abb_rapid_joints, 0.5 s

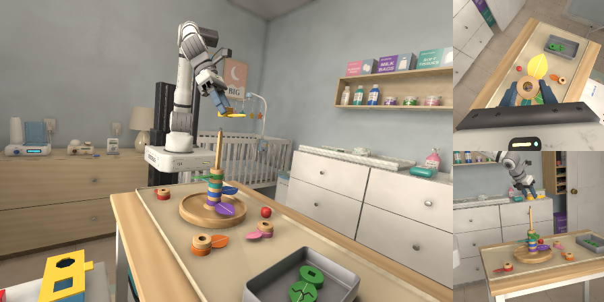R joints 21 7 112 40 45 103, 570 -79 342, 49 30 -82, 52 -85 0, 45. Torso joints 487. Base. Camera 1093 -462 320, -78 60 -16, 59 80 10
MoveAbsJ [20.8,7.2,111.7,39.9,45.5,103.2], vmax, fine, tool0;
g_MoveTo 45.4;
Set_torso [486.7];
Set_base [0.0,0.0,0.0];

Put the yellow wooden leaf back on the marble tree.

MoveAbsJ [21.5,6.5,115.6,41.5,41.7,102.4], vmax, fine, tool0;
g_MoveTo 36.0;
